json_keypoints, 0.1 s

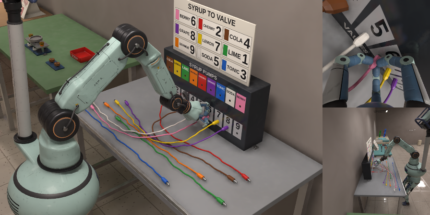R 651 -58 72, 79 -3 -62, 28 -87 40, 11, tips 0 -16 132, 8 4 129, -13 7 132. Base. Camera -477 -1204 1101, 52 68 -52, 79 -61 0
{"arm": {"points": [556.9, -54.2, 146.3, 646.7, -44.0, 65.9, 655.5, -71.0, 78.1], "thumb": [0.0, -16.1, 132.4], "index": [8.2, 4.3, 128.8], "middle": [-13.2, 7.2, 132.3]}, "base": [0.0, 0.0, 0.000]}

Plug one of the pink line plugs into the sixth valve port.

{"arm": {"points": [555.7, -53.6, 141.8, 651.8, -48.4, 69.4, 656.9, -66.0, 77.8], "thumb": [0.0, -5.1, 126.4], "index": [2.2, 1.3, 124.8], "middle": [0.8, -0.8, 123.3]}}
